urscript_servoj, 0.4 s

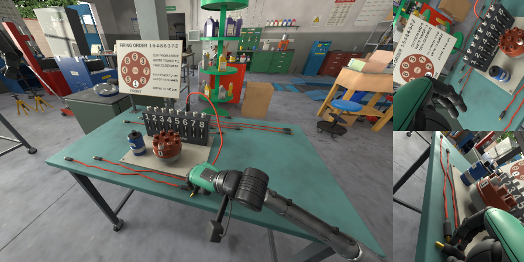R joints 41 39 -49 132 31 -64 12, 448 -2 824, 29 9 -95, 57 79 24, 14, tips 15 33 124, 23 62 125, 6 62 125, -10 40 66, -22 39 59. L joints 110 74 -45 100 90 -104 -12, 459 387 1181, 13 26 -96, -85 53 3, 24, tips 15 -27 124, 24 -66 125, 6 -66 125, -10 -40 66, -22 -39 59. Torso joints 172. Base. Head 0 22. Camera 191 0 1232, 82 0 -57, 0 -100 0
servoj([0.7194, 0.6864, -0.8532, 2.3017, 0.5350, -1.1217, 0.2068]) # right
rq_move(217) # right
set_thumb([0.015, 0.033, 0.124]) # right
set_index([0.023, 0.062, 0.125]) # right
set_middle([0.006, 0.062, 0.125]) # right
set_ring([-0.010, 0.040, 0.066]) # right
set_little([-0.022, 0.039, 0.059]) # right
servoj([1.9255, 1.2859, -0.7875, 1.7468, 1.5767, -1.8150, -0.2109]) # left
rq_move(191) # left
set_thumb([0.015, -0.027, 0.124]) # left
set_index([0.024, -0.066, 0.125]) # left
set_middle([0.006, -0.066, 0.125]) # left
set_ring([-0.010, -0.040, 0.066]) # left
set_little([-0.022, -0.039, 0.059]) # left
set_torso([0.172])
set_base([0.000, 0.000, 0.0000])
set_head([0.0011, 0.3848])

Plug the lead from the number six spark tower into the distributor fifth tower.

servoj([0.7198, 0.6855, -0.8535, 2.3012, 0.5353, -1.1224, 0.2068]) # right
rq_move(255) # right
set_thumb([0.015, 0.035, 0.124]) # right
set_index([0.024, 0.057, 0.125]) # right
set_middle([0.006, 0.058, 0.126]) # right
set_little([-0.021, 0.040, 0.060]) # right
set_little([-0.021, -0.039, 0.059]) # left
set_base([0.000, 0.000, -0.0001])
